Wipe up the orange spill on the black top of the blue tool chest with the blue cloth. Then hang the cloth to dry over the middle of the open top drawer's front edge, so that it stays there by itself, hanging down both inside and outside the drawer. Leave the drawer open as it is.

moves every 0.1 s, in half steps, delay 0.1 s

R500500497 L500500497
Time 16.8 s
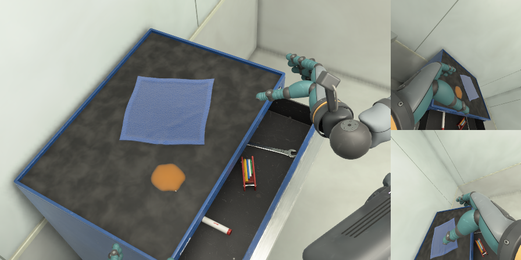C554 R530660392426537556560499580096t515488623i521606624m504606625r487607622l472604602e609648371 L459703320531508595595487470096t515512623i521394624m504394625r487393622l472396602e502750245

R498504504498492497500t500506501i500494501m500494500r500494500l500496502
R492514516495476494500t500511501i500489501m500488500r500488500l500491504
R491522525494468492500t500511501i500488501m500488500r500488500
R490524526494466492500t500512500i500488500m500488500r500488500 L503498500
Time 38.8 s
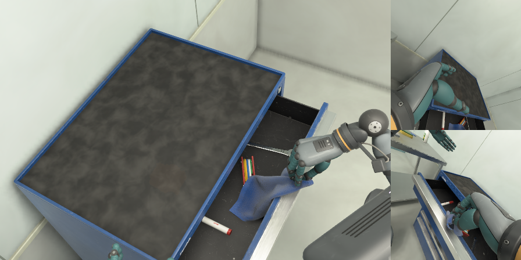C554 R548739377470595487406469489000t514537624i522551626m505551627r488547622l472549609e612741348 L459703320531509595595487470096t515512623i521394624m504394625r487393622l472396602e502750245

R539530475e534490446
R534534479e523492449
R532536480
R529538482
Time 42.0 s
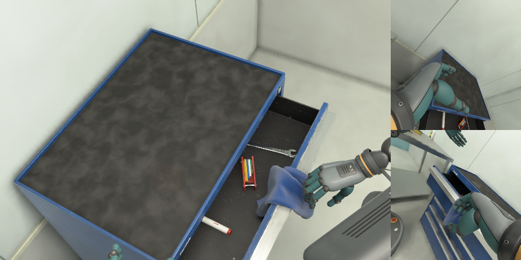C554 R560754369471595487406469488038t515521624i521573626m504573625r488574622l472575609e619739325 L459703320531509595595487470096t515512623i521394624m504394625r487393622l472396602e502750245

hold
hold
hold
hold
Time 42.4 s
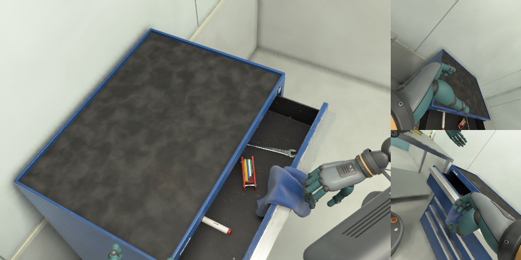C554 R560754369471595487406469488038t515521624i521573626m504573625r488574622l472575609e619739325 L459703320531509595595487470096t515512623i521394624m504394625r487393622l472396602e502750245

hold
hold
hold
hold
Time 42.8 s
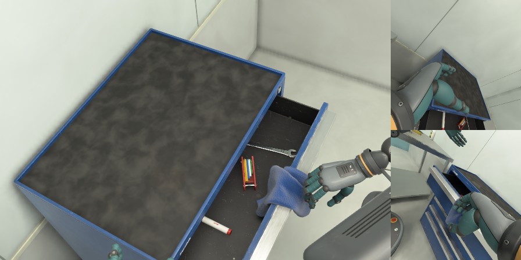C554 R560754369471595487406469488038t515521624i521573626m504573625r488574622l472575609e619739325 L459703320531509595595487470096t515512623i521394624m504394625r487393622l472396602e502750245

hold
hold
hold
hold
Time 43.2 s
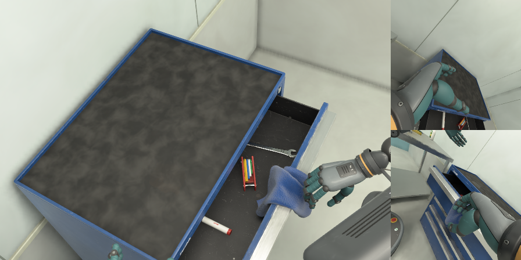C554 R560754369471595487406469488038t515521624i521573626m504573625r488574622l472575609e619739325 L459703320531509595595487470096t515512623i521394624m504394625r487393622l472396602e502750245

R503496500
R508482507498502501500
R512468516497506500500
R516452531499508498500
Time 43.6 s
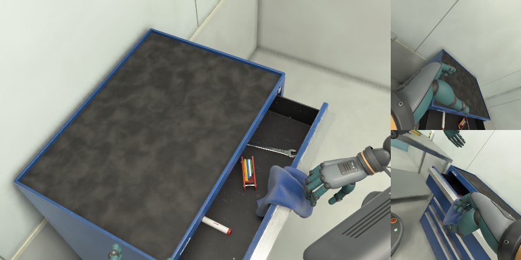C554 R561751370470595487406469490038t515521624i521573626m504573625r488574622l472575609e619739326 L459703320531509595595487470096t515512623i521394624m504394625r487393622l472396602e502750245

R520442545499510498500
R518438562496512498500
R516440576494514499500
R511448580496514498500
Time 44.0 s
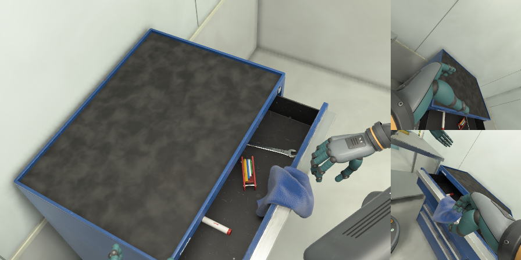C554 R566737384470595487405470500038t515521624i521573626m504573625r488574622l472575609e623733342 L459703320531509595595487470096t515512623i521394624m504394625r487393622l472396602e502750245

R506456576496512498500
R504466563499510498500
R504474548499508498500
R504486525
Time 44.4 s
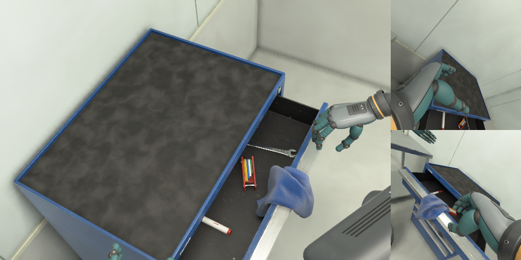C554 R567729399470595486405471508038t515521624i521573626m504573625r488574622l472575609e623726355 L459703320531509595595487470096t515512623i521394624m504394625r487393622l472396602e502750245

R502494506
hold
hold
hold
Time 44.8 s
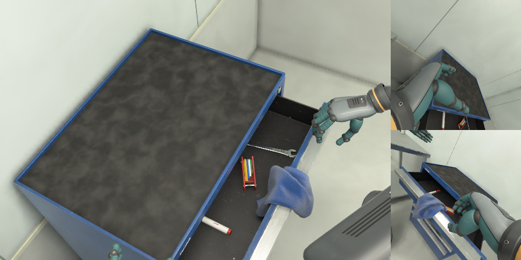C554 R567729400471595487405471508038t515521624i521573626m504573625r488574622l472575609e623725356 L459703320531509595595487470096t515512623i521394624m504394625r487393622l472396602e502750245

hold
R500500497500502500500
hold
hold
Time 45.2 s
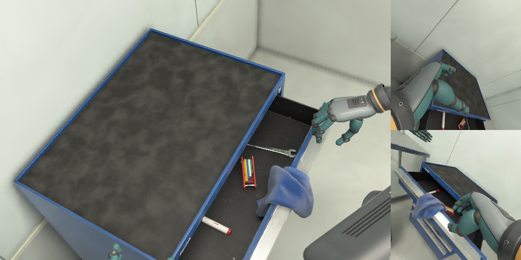C554 R567729400470595487405471509038t515521624i521573626m504573625r488574622l472575609e623726356 L459703320531509595595487470096t515512623i521394624m504394625r487393622l472396602e502750245

hold
hold
hold
hold
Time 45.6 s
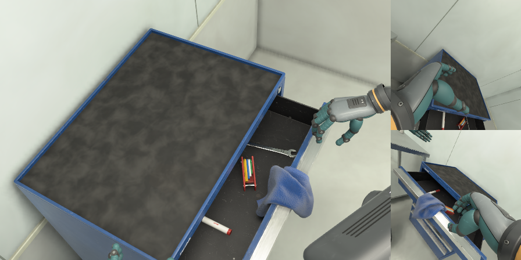C554 R567729400470595487405471509038t515521624i521573626m504573625r488574622l472575609e623726356 L459703320531509595595487470096t515512623i521394624m504394625r487393622l472396602e502750245

hold
hold
hold
hold
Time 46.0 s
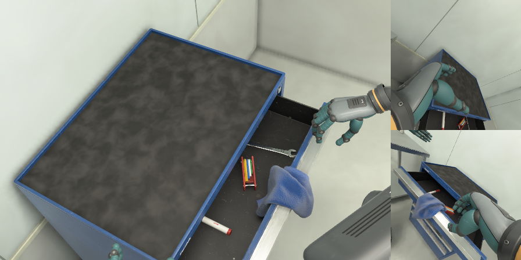C554 R567729400470595487405471509038t515521624i521573626m504573625r488574622l472575609e623726356 L459703320531509595595487470096t515512623i521394624m504394625r487393622l472396602e502750245

done
